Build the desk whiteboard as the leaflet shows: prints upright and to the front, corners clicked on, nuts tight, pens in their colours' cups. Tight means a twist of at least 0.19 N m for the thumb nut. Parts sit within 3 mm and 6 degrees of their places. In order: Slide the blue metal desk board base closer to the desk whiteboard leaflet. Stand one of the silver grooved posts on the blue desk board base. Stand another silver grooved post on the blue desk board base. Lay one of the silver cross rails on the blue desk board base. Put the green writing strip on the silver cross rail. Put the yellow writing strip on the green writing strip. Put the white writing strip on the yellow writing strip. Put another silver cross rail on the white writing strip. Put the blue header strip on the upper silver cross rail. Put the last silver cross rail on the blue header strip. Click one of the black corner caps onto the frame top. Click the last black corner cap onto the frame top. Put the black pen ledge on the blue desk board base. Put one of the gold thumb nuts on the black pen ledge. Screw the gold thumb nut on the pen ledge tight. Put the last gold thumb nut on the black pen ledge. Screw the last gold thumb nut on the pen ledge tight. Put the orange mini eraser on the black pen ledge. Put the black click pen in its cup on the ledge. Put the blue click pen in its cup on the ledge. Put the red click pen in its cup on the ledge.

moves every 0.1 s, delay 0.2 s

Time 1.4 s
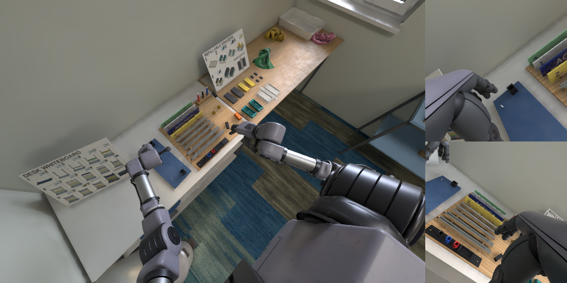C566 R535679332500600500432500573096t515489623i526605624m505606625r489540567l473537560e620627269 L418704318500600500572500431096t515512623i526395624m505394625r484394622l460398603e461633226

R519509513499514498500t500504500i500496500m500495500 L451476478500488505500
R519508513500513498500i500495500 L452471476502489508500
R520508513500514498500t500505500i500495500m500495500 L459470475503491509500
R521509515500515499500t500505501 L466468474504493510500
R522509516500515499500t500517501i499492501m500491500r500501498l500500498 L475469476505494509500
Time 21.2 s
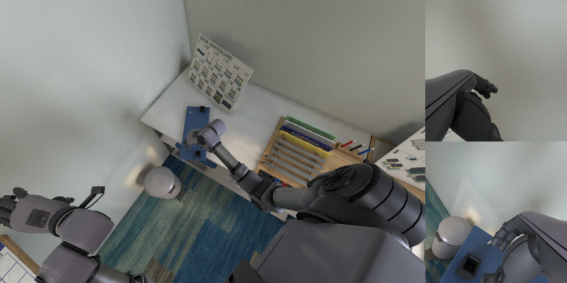C566 R477696327501600501401501510046t515517624i523578626m505578625r489540566l473537559e548652261 L381617257434571526572569492096t515512623i526395624m505394625r484394622l460398603e462650184

hold
hold
R500510500
R500519500
R500522500
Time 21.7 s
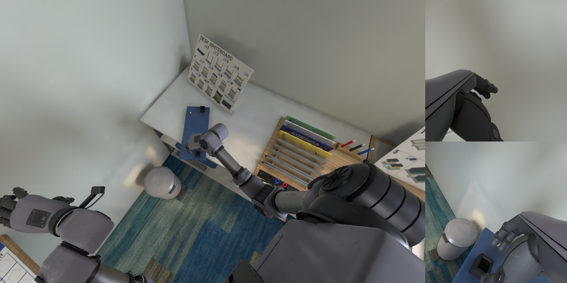C566 R478697322500600501400500505046t515517624i523578626m505578625r489540566l473537559e549652258 L381617257434571526572569492096t515512623i526395624m505394625r484394622l460398603e462650184

R500519501
R500516501
R500511500
R500506500
hold
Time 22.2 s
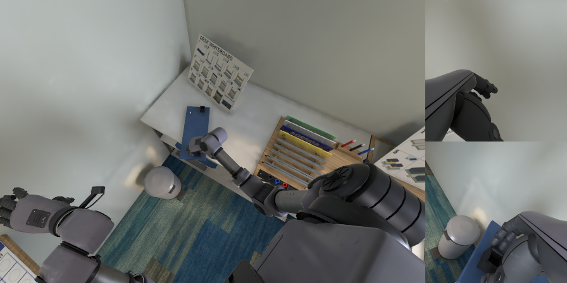C566 R478707323501600501400501505046t515517624i523578626m505578625r489540566l473537559e550652259 L381617257434571526572569492096t515512623i526395624m505394625r484394622l460398603e462650184

R500500500
hold
Rt500503500i500498500m500498500
Rt500506500i499494500m500494500
R499499500t500509500i499491500m500491500
R499495500499500500500t500511500i499490500m500490500
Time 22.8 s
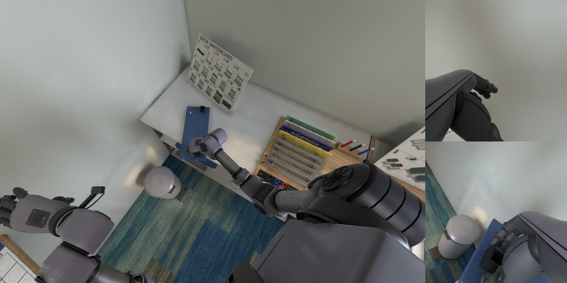C566 R478708323500600501400500505041t515519624i523575626m505575625r489540566l473537559e550652259 L381617257434571526572569492096t515512623i526395624m505394625r484394622l460398603e462650184

R500491499t500511500i499489500m500489500
R505490497499498501500t500499500i499494500m500489500
R511493492499496501500t501507498i500495498m500496498
R520497488500494500500t503523492i499487495m500489493r500500497l500500498
R529501484500493499500t504535485i498478492m500480489
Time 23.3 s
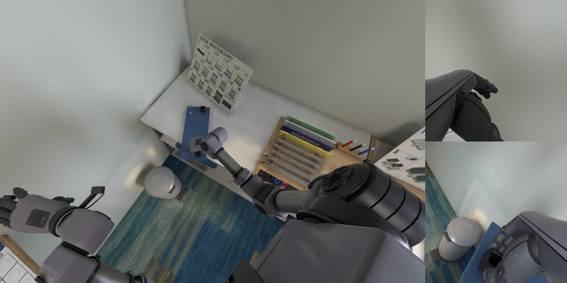C566 R479705321499600500400499503028t515526625i522569627m505569628r489540566l473537559e552652258 L380617257434571526571569492096t515512623i526395624m505394625r484394622l460398603e462650184

R535502484499492498500t504532485i498474491m500473487r500500497l500500497
R537504484499491498500t503519490i499488495m500467487r500500497
R539504486499491498500t503514493i499490496m500466487r500500497l500500498
R541504490499491498500i499489496m500466487r500500497l500500498
R538504494500492497500t503513493i499488495r500501497l500500498
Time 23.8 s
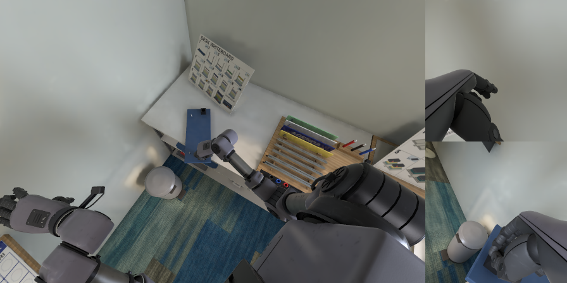C566 R489704315498600500401498490002t516551616i521557622m505579628r489540562l473537556e562653256 L380617257434571526571570492096t515512623i526395624m505394625r484394622l460398603e462650184

R528504498r500501497l500500498
Ri499487495m500462486l500501498
Rr500501498l500501498
R506500502500500500500l500501498
Rr500501499
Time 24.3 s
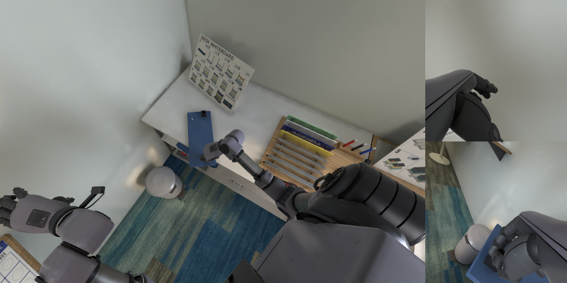C566 R496704312497600500402497481004t515552616i521557623m505584629r488541557l473538553e572652257 L380617257434571526571570492096t515512623i526395624m505394625r484394622l460398603e463650184

Rt504513493i499486495m500462486r500501499l500501499
Rt504513492m500464486l500501499
R510501504t504514492i499485494l500501499
Rt504513492
Rt503512493i499486494m500468487l500501500
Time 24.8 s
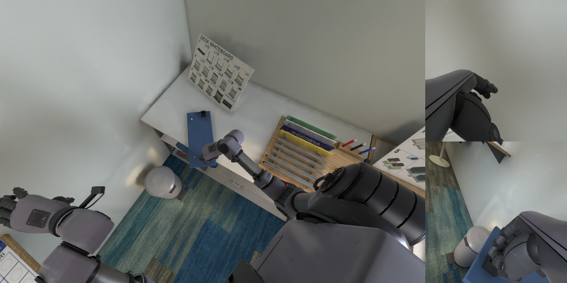C566 R495703311495600499402495481000t515552617i521556624m505575628r488543556l472540551e571652257 L380617257434571526571570492096t515512623i526395624m505394625r484394622l460398603e462650184

Rt503510495i499487495m500469488
R511503505501501497500t503507497i499489496m500475491
R510504505t503507497i499490496m500476491
R508504506501502496500t502499501i500496498m500480493r500499503l500499503
R507503506502503496500t501487505i500503501m500486496r500499506l501497505
R506503506502503496500t500477506i501510501m500494497r500498509l500499506
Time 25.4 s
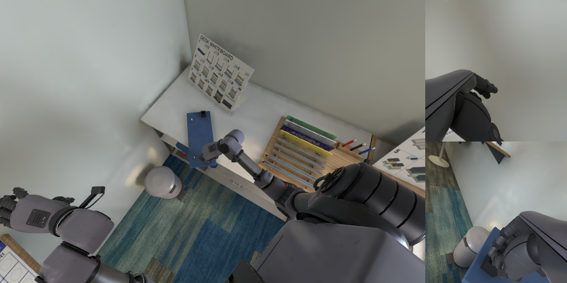C566 R495703311495600499402495481000t515551618i521556624m505572628r488543556l472540551e571652257 L380617257434571526571570492096t515512623i526395624m505394625r484394622l460398603e462650184

R505503506501503496500t500483505i501506501m500489496r500498507l500498506
R503503506501503496500t499487502i501507501m500490496r500499505
R501503504501503497500t500495501m500487496
R502502503501503497500t500494500i501506500m500490496
R501502504501503497500t500497500i500504500m500488496
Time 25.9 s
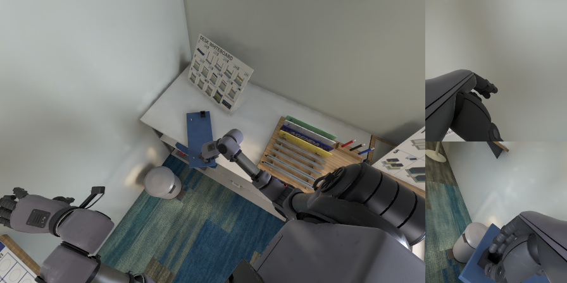C566 R494702313498600501401499485025t515529624i522564625m505574627r489540566l473537559e568653256 L380617257434571526571569492096t515512623i526395624m505394625r484394622l460398603e462650184

R501504504501503497500t500495500i501508500m500491496
R501507503t500497500m500490496
R502512502t500494500i501511501m500494497
R504516502t500497500m500494497
R505521502t500495500i502519503m500499499
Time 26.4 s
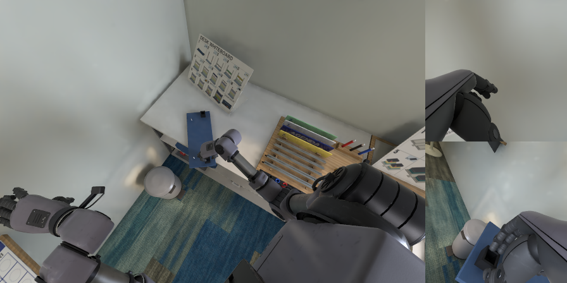C566 R493703314500600501401501489030t515524624i522566624m505572625r489540566l473537559e565653255 L380617257434571526571569492096t515512623i526395624m505394625r484394622l460398603e462650184

R505524501t500496500i502524503m500501500
Rt500496500i502527504m500503502
R507522500i503529504m500504503
Ri503533505m500502503
Ri503536504
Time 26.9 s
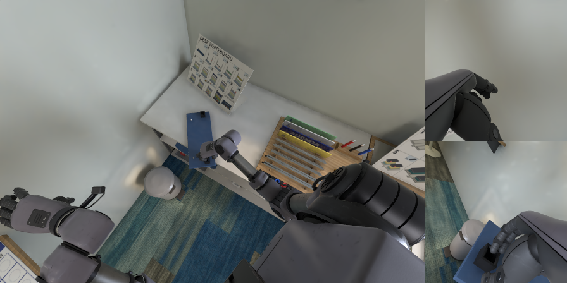C566 R493705315498600502401498488036t515517624i522561620m505575624r489540566l473537559e566653256 L381618258434571526572569492096t515512623i526395624m505394625r484394622l460398603e462650184

Ri504538503
R498513496i504540502m500494499
R497506496i504542501m500493499
R496497496i504543500m500492499
R496490497i504538497m500486498
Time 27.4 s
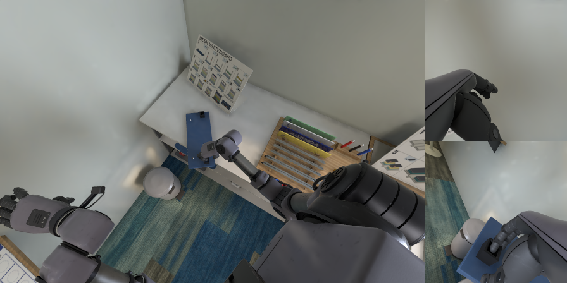C566 R495705316499600502401499488043t515516624i522566623m505583626r489540566l473537559e567653256 L381618258435571526572569492096t515512623i526395624m505394625r484394622l460398603e462650184

R498486498i503530496m500478497
R499490500i501512497m500496499
Ri498484503m500503500
Ri497473503
Ri498475502m500504500
